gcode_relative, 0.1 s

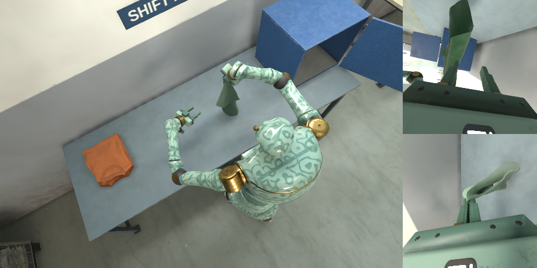R 553 -36 507, 57 3 -82, -78 -29 -55, 3. L 548 189 337, 30 -87 -40, 94 33 0, 50. Base. Camera -120 364 1547, 39 -10 -92, -48 -87 -11

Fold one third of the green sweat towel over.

T1 G91 G1 X-0.5 Y-0.9 Z-0.3 A-1.5 B1.0 C3.1 S0.1
